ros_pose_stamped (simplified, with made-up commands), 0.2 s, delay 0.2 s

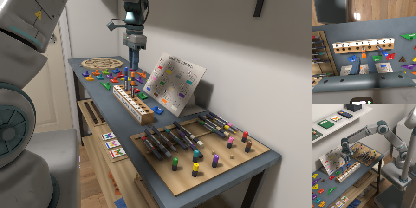R 388 473 184, -1 1 -100, -18 98 1, 21. Base. Camera 202 -280 391, 33 84 -43, 94 -33 7
pose: {position: {x: 0.3884, y: 0.4731, z: 0.1837}, orientation: {x: 0.090, y: -0.996, z: -0.005, w: 0.004}}
gripper: {position: 0.0206}
base: {forward: 0.0000, left: 0.0000, turn_left: 0.000}

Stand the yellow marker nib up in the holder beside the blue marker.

pose: {position: {x: 0.4140, y: 0.4482, z: 0.1807}, orientation: {x: 0.046, y: -0.999, z: -0.005, w: 0.027}}
gripper: {position: 0.0176}
base: {forward: -0.0001, left: 0.0000, turn_left: 0.000}
